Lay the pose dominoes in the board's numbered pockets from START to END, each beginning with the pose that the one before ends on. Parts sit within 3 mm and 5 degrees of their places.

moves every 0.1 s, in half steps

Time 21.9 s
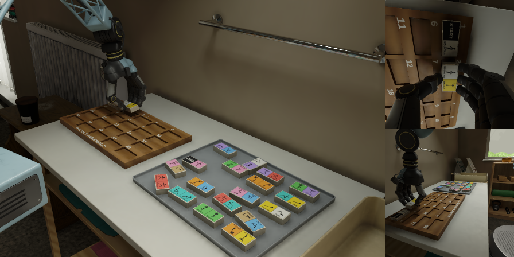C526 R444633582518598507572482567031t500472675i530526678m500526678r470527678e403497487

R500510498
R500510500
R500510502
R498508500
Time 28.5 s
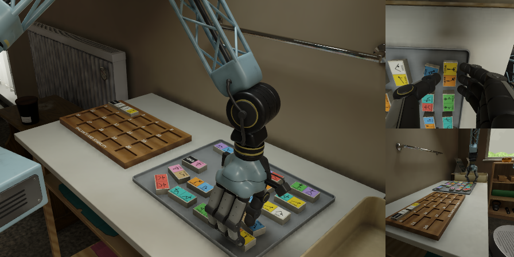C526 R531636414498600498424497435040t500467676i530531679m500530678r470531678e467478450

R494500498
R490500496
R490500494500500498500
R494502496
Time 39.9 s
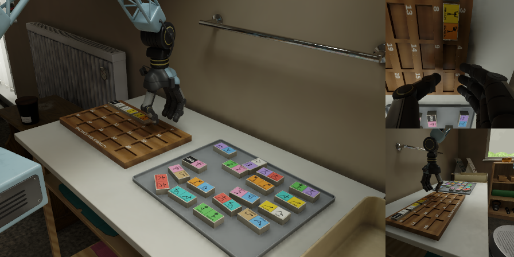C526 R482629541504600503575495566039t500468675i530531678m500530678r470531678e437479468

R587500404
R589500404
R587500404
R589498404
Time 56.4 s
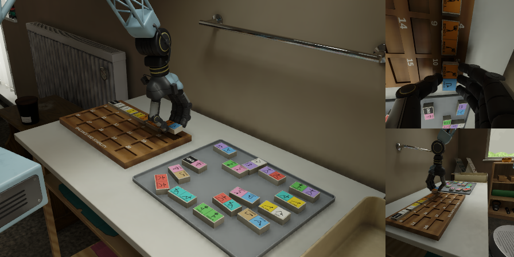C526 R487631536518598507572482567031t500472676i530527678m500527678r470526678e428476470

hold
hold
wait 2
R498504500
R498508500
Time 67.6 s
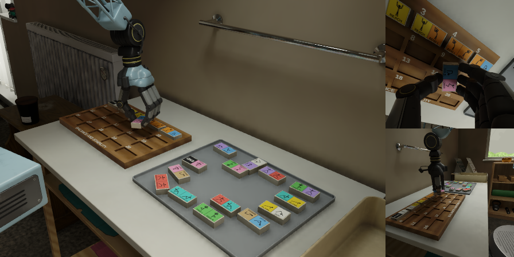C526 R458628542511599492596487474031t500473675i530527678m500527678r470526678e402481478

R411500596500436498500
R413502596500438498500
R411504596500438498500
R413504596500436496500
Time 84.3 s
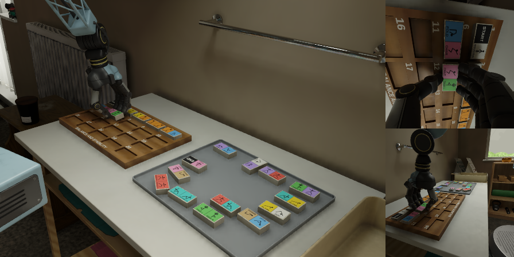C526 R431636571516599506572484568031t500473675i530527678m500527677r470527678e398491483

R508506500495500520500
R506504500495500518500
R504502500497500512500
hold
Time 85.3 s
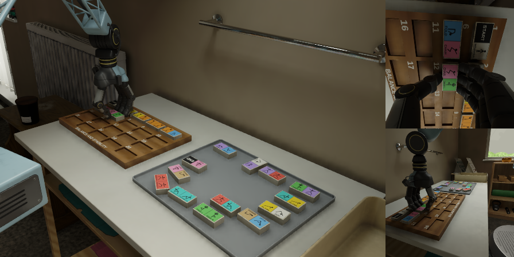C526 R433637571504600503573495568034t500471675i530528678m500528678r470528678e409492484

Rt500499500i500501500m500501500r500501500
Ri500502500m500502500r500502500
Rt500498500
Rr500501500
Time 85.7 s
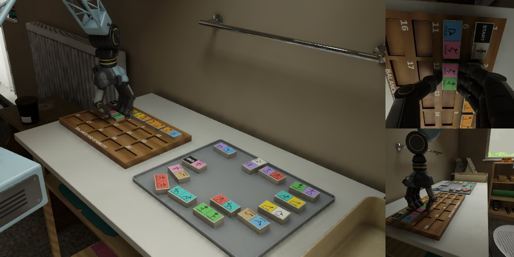C526 R433637571504600503573495568037t500469676i530530678m500530678r470530678e409492484

Rt500498500
R502498500t500498500
R502488500
R502478498
R504474492
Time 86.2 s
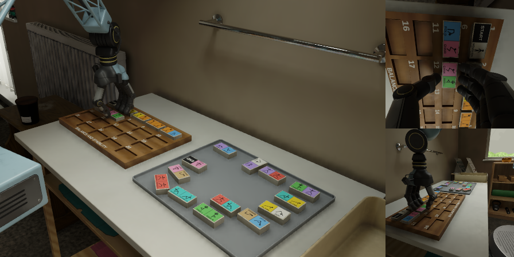C526 R433635571504600504573495568039t500468676i530530678m500530678r470530678e409491483

R511476481
R526480457
R541482432
R555488409
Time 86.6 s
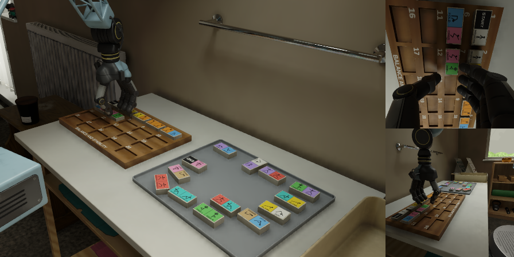C526 R438630562504600504573495568039t500467676i530530678m500530678r470530678e412483478

R561492397
R563496391
R563498391
R563500391
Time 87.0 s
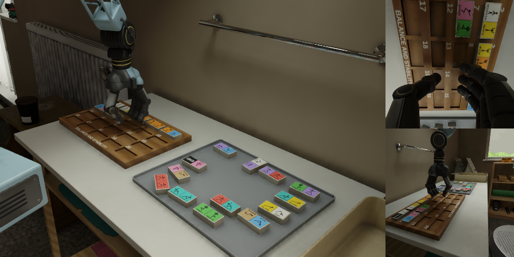C526 R451629540504600504573494568039t500467676i530530678m500530678r470530678e421472468

R563498391
R565498391
R565500391498498500500
R565500391
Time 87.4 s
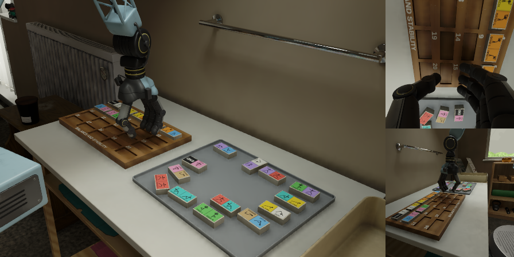C526 R465629516504600504573494568040t500467676i530530678m500530678r470530678e431464457

R563500391
R563498391
R563500393
R565500391
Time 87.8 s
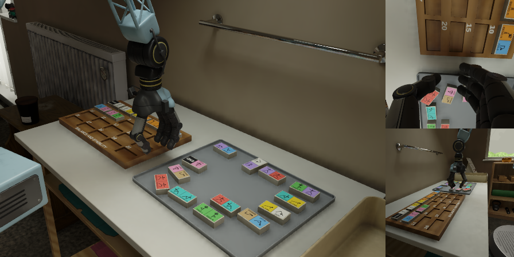C526 R479629492504600504573494569040t500467676i530530678m500530678r470530678e442459446

R565500391
R565498391
R563500393
R563504393
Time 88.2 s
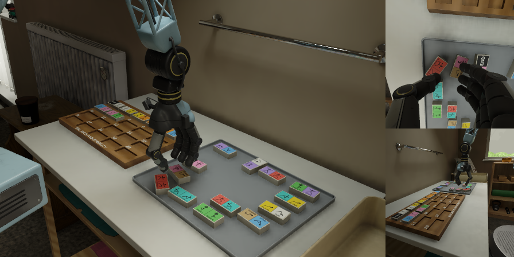C526 R493629469504600503573495569040t500467676i530530678m500530678r470530678e454456433

R565508391
R565514391498500500500
R561518395
R555518409
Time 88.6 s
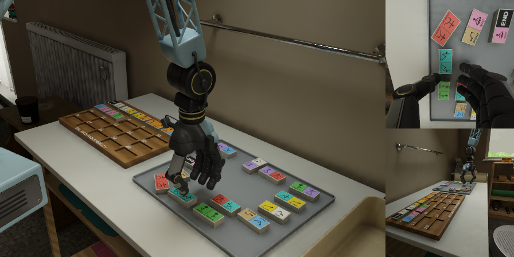C526 R507632446504600503573495569040t500467676i530530678m500530678r470530678e467456419

R546516424
R531514449
R517512471
R507508486
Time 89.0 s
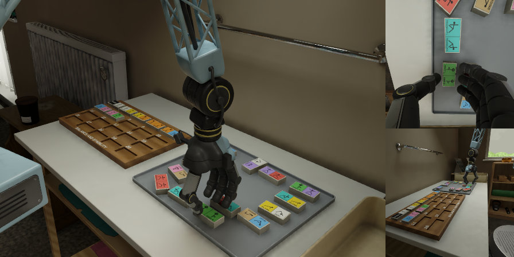C526 R514635433504600503573495569040t500467676i530530678m500530678r470530678e474458412

R502502494
hold
hold
hold
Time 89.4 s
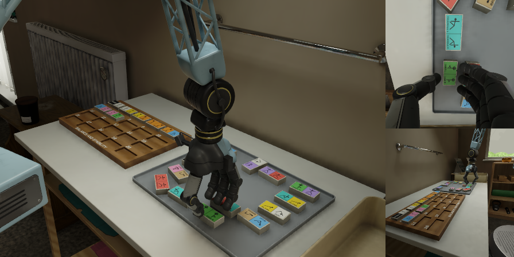C526 R514636433504600502573495569040t500467676i530530678m500530678r470530678e474459412

R502510502
R502518502
R502524502
R500522500
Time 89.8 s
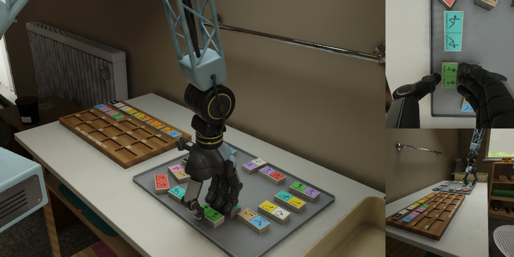C526 R515640433504600502573496569040t500467676i530530678m500530678r470530678e476461413

R500514500
R500508500
hold
hold
hold
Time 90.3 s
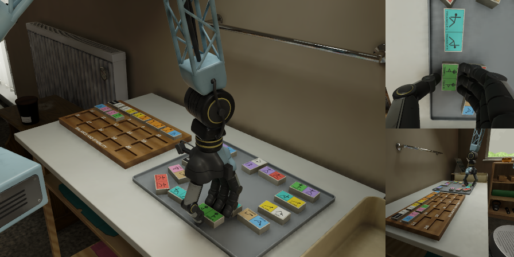C526 R515641433504600502573495569039t500467676i530530678m500530678r470530678e478463414

Rt500503500i500496500m500497500r500497500
Rt500504500i500495500m500496500r500495500
Rt500504500i500495500m500496500
Rt500499500i500499500m500501500r500500499
Rt500506498i500497499m500498499r500498499
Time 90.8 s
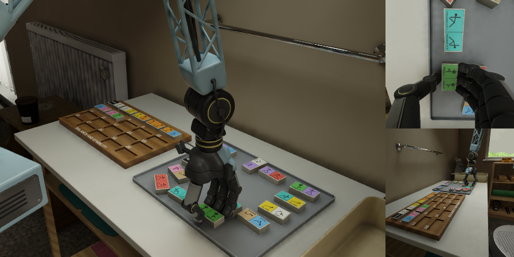C526 R515641433504600502573495569035t500469676i530527678m500528678r470527678e478463414

Rt500514496i500493498m500494498r500494498
Rt500519494i500491497m500491498r500491498
Ri500491497r500491498
R500488500t500517494i500489497m500491498r500489498
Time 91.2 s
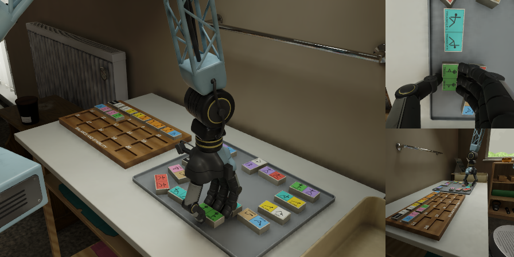C526 R515641433504600502573495569031t500472675i530526678m500526677r470526678e478463414

R500470500t500517494r500489497
R498460504
R493458512r500490497
R482464531
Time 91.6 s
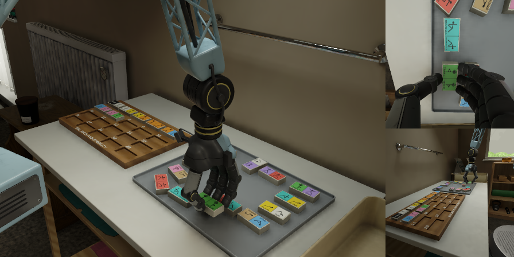C526 R514633435504600502573495569031t500472675i530526678m500526677r470526678e473458412

R465468558500500498500
R452476586
R443484605500500496500t500516495i500490497e456492548
R438492613500500496500e466498544
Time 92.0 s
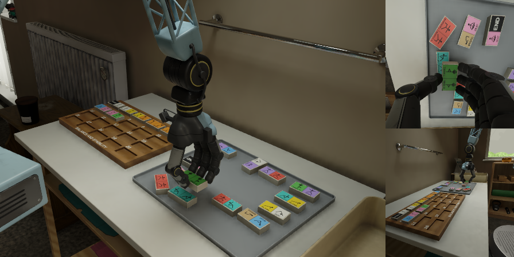C526 R503628454507600503572493569031t500472675i530526678m500526677r470526678e462454421

R436496613502500496500e470504545
R434500613502500496500e470508547
R439500609502500496500m500492498r500491498e463510554
R441500607502500496500e453512562
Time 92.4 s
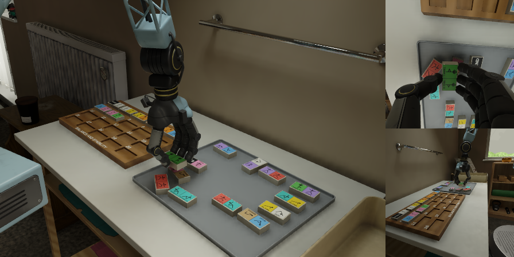C526 R490628478509599504572491568031t500472675i530526678m500526677r470526678e455455432

R438500611502500496500i500491498
R436500615502500496500t500515495r500491497
R436500615502500496500
R434500615502500496500
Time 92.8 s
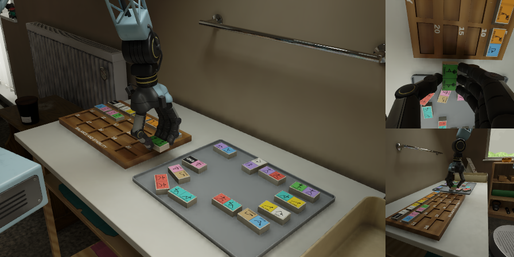C526 R476628503512599505572488568031t500472675i530526678m500526678r470526678e442459446

R434498615502500496500
R436500617502500496500
R436502617504500496500
R436506615504500494500
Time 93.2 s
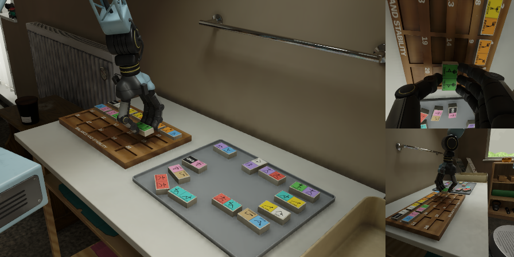C526 R462628528515599506572485568031t500472675i530526678m500526678r470526678e430465459

R436508615
R436508611502500496500
R447510594502500496500
R460508572e472534535
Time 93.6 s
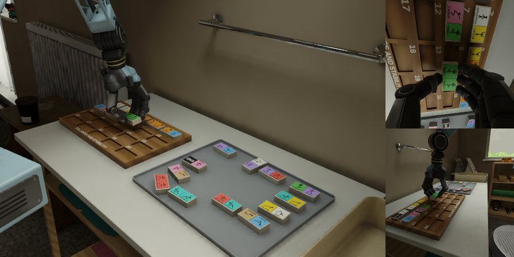C526 R450630550518598506572483568031t500472675i530526678m500526678r470526678e419475471

R476506547502500498500e487524521
R489504525e493512512
R494502510e496506506
R498500504e498500502
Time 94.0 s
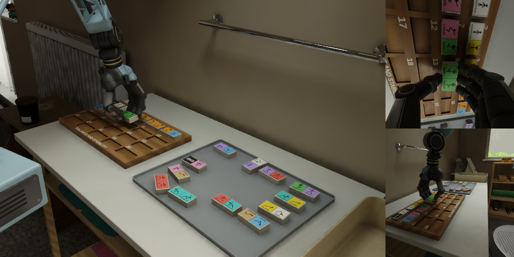C526 R447631556518598507572482567031t500472675i530526678m500526678r470526678e417478474

hold
hold
hold
R500500500
R500504500
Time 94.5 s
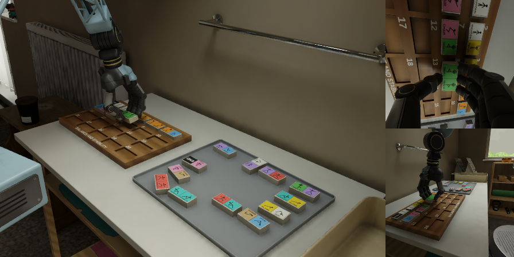C526 R447632556518598507572482567031t500472675i530526678m500526678r470526678e417478474

R500510500
R500512500
R500512500
R500510500
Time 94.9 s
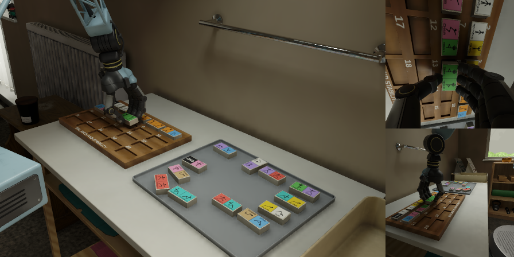C526 R447634556518598507572482567031t500472675i530526678m500526678r470526678e417480475

R500512500
R498510500
R494506500
R494502502500502502500
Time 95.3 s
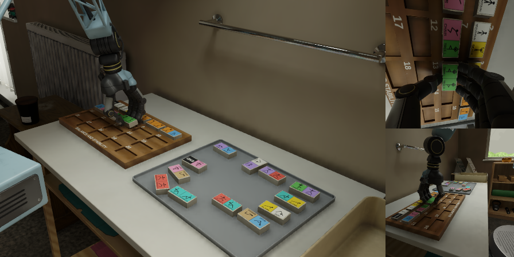C526 R446636556518598507572482567031t500472675i530526678m500526678r470526678e417481476

R498502502498502510500
R506504502495500518500
R508506502495500520500
R506504502497500518500
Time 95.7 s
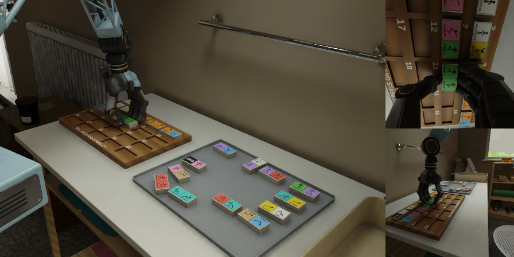C526 R447637556507600504574492567031t500472675i530526678m500526678r470526678e426483476

R502502500
hold
hold
Rt500512496i500492497m500493498r500493498
R500498500t500505498i500497499m500497499r500497499
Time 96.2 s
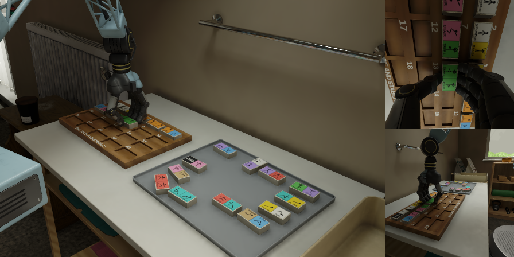C526 R447637556504600504574494567031t500472675i530526678m500526678r470526678e430484475

Rt500499500i500501500m500501500r500501500
hold
Ri500501500m500501500r500501500
Rt500499500i500501500m500501500r500501500
Rt500498500i500502500m500502500r500502500
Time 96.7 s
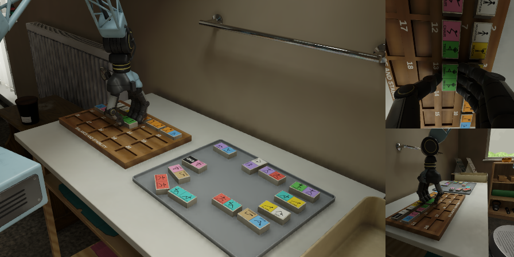C526 R447637556504600504574494567035t500470675i530527678m500528678r470528678e430484475

Ri500502500m500502500r500502500
Ri500502500
R502490500i500502500
R502478498t500499500m500501500r500501500
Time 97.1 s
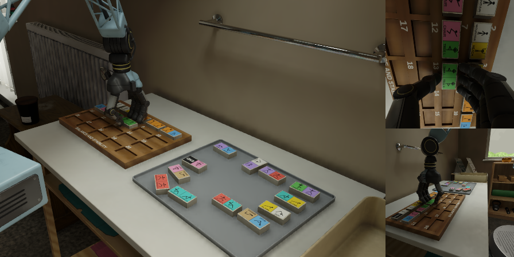C526 R447636556504600504574494567038t500468676i530530678m500530678r470530678e430483475

R506472494
R512474491
R535478476
R560482455
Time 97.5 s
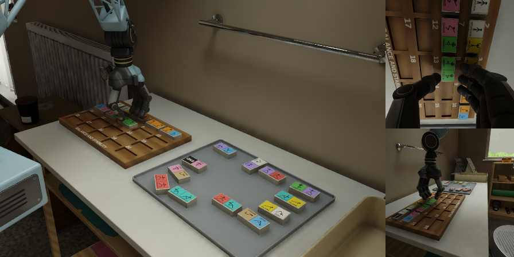C526 R451631554504600504574494567039t500468676i530530678m500530678r470530678e432479471

R583488436
R598492429500498500500
R604496423e568482451
R606498421
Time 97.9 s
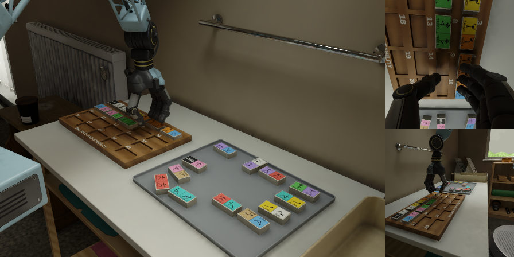C526 R471629539505600504573494568039t500468676i530530678m500530678r470530678e444474462

R604500421
R604500423498498502500
R604500423
R606498423
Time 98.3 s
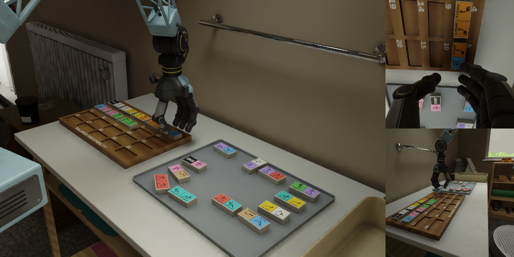C526 R493629522504600503572495569039t500468676i530530678m500530678r470530678e458472452

R604498423
R602500423
R604502423500498500500
R604500423
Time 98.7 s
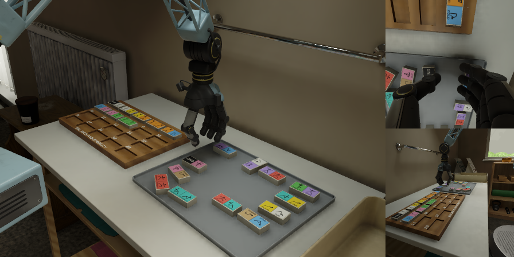C526 R515629505504600503572495569039t500468676i530530678m500530678r470530678e470472441

R606500421
R606500423e557512445
R604500423e557516443
R604500423498498500500
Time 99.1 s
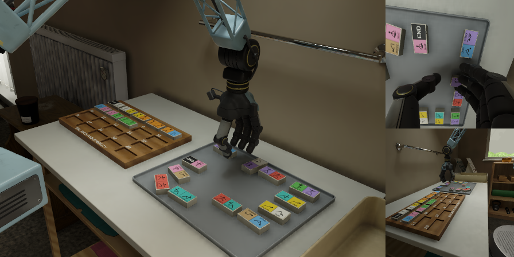C526 R538629488503600503572495570039t500468676i530530678m500530678r470530678e482475428

R604504423
R604508423
R604514423
R604516423500498500500
